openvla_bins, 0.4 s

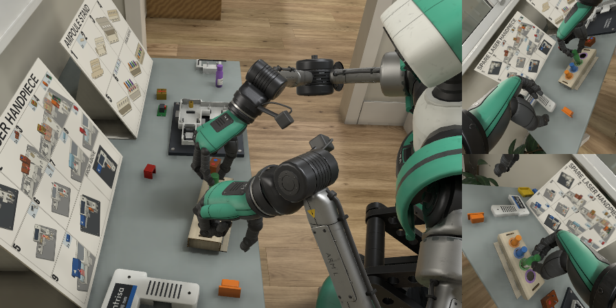R -35 45 925, -9 80 59, -88 21 -42, 9, tips 15 33 124, 25 58 126, 6 55 125, -10 43 55, -22 42 51. L -3 127 713, -7 77 63, 84 39 -38, 44, tips 15 -17 124, 24 -76 126, 6 -76 126, -10 -40 66, -22 -39 59. Base. Camera 723, 6 -78 -63

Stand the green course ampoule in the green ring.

127 130 130 128 128 128 0 128 128 128 128 128 128 128 128 128 128 128 128 128 128 128 128 128 128 128 128 128 118 128 128 128 128 128 128 128 128 128 128 128 128 128 128 128 128 128 128
